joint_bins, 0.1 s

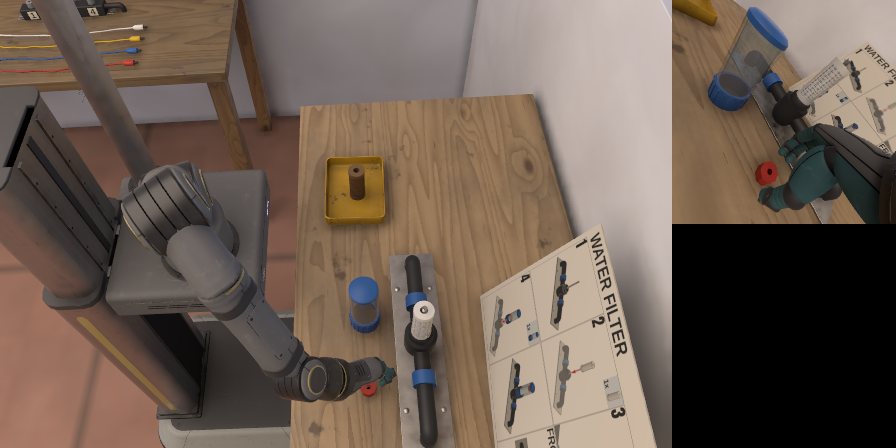R joints 71 36 17 115 53 34 -124, 359 -247 39, 0 0 -100, 93 36 0, 45, tips 13 10 105, 18 69 105, 3 68 106. Torso joints 563. Base. Camera 364 -583 1053, -4 55 -83, 100 -2 -6

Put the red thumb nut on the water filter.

128 132 129 128 130 125 124 143 128 128 128 128 128 128 128 128 128 128 128 128 128
